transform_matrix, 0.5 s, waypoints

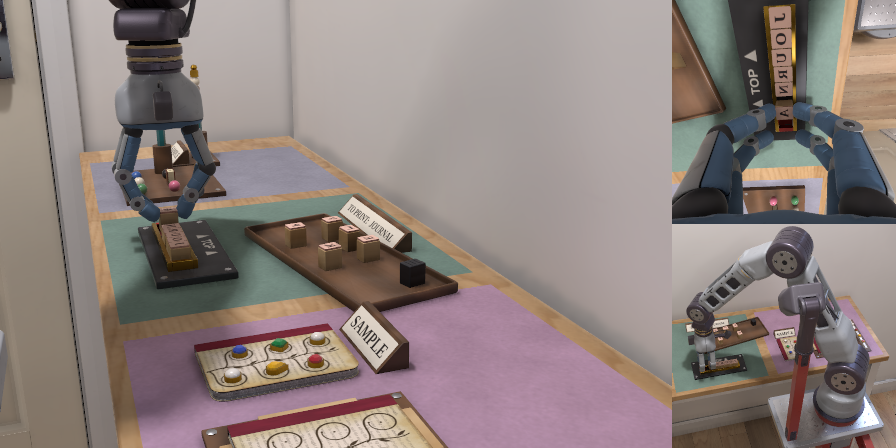R 577 398 47, 0 -1 -100, -100 3 0, 16, tips 18 -15 146, 18 17 145, -18 21 147, -18 -21 147. Camera 488 -463 288, 31 90 -30, 95 -33 -1
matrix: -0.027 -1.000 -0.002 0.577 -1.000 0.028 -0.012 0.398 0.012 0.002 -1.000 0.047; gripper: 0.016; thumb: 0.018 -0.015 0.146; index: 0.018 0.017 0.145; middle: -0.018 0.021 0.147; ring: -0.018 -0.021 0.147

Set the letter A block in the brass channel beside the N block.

matrix: -0.041 -0.999 -0.002 0.577 -0.999 0.041 -0.011 0.393 0.011 0.002 -1.000 0.036; gripper: 0.001; thumb: 0.018 -0.009 0.144; index: 0.018 0.010 0.144
